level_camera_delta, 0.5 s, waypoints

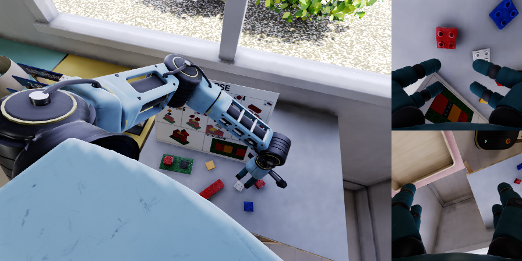R 469 278 -190, 0 100 0, -77 0 64, 112, tips 19 -66 131, 19 66 131, -19 66 131, -19 -66 131. L 203 672 202, -2 100 -1, -80 -2 -61, 37, tips 19 27 111, 19 -27 111, -19 -27 111, -19 27 111. Base. Head 40 60. Camera 726, 0 87 50, 100 0 0

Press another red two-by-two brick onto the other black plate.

R499500500t500500500i500500500m500500500r500500500 L524511496500507498499t500500500i500500500m500500500r500500500 B500500500
